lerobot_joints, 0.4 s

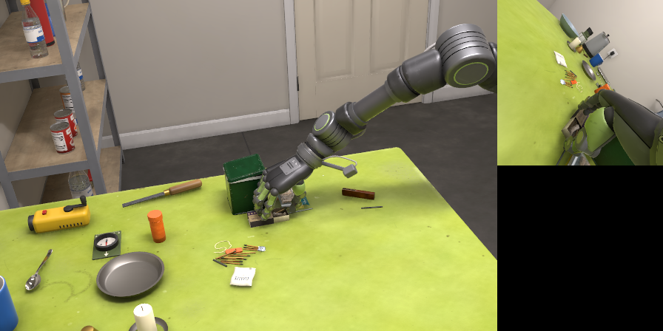R joints 130 24 -54 88 107 -28 -109, 422 -598 29, 3 -23 -97, 86 -49 14, 60, tips 16 12 113, 25 88 113, 6 88 114, -12 88 111, -28 85 96. Torso joints 674. Camera 1298 19 764, -68 -54 -50, -58 81 -9
{"j1.pos": 130.0, "j2.pos": 23.8, "j3.pos": -53.9, "j4.pos": 87.7, "j5.pos": 106.7, "j6.pos": -27.8, "j7.pos": -109.0, "grip.pos": 71, "thumb_x.pos": 16.2, "thumb_y.pos": 12.4, "thumb_z.pos": 113.2, "index_x.pos": 25.0, "index_y.pos": 87.9, "index_z.pos": 112.9, "middle_x.pos": 6.1, "middle_y.pos": 88.3, "middle_z.pos": 114.5, "ring_x.pos": -11.5, "ring_y.pos": 88.1, "ring_z.pos": 111.4, "little_x.pos": -28.0, "little_y.pos": 85.3, "little_z.pos": 96.4, "t1.pos": 674.0}

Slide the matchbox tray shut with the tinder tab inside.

{"j1.pos": 129.5, "j2.pos": 24.4, "j3.pos": -53.5, "j4.pos": 87.2, "j5.pos": 107.3, "j6.pos": -27.7, "j7.pos": -109.7, "grip.pos": 72, "thumb_x.pos": 16.4, "thumb_y.pos": 12.2, "thumb_z.pos": 113.1, "index_x.pos": 24.9, "index_y.pos": 88.0, "index_z.pos": 113.2, "middle_x.pos": 6.0, "middle_y.pos": 88.3, "middle_z.pos": 114.5, "ring_x.pos": -11.6, "ring_y.pos": 88.5, "ring_z.pos": 111.2, "little_x.pos": -28.5, "little_y.pos": 87.6, "little_z.pos": 95.3, "t1.pos": 674.0}
